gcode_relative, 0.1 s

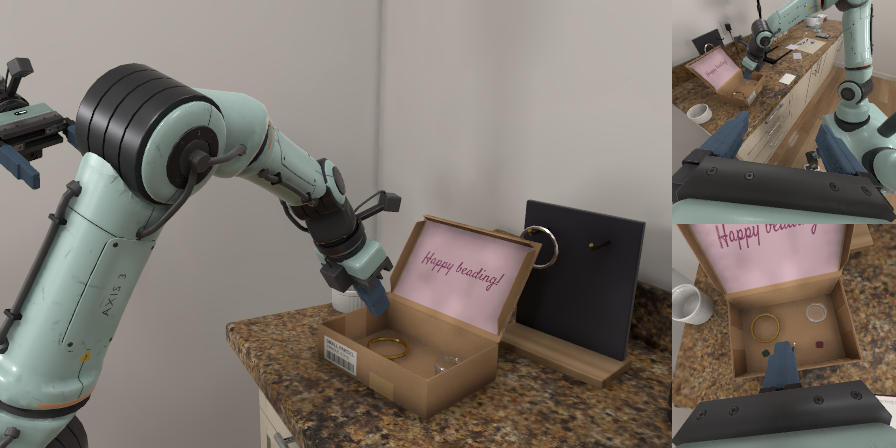R 411 -385 120, 46 -27 -84, -51 -86 0, 0. L 317 68 314, -18 -86 -47, -94 29 -18, 94. Camera -373 -581 467, 91 30 -27, 32 -95 0

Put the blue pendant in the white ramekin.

T1 G91 G1 X-4.9 Y1.3 Z-1.5 A0.0 B0.2 C-0.2 S0.5
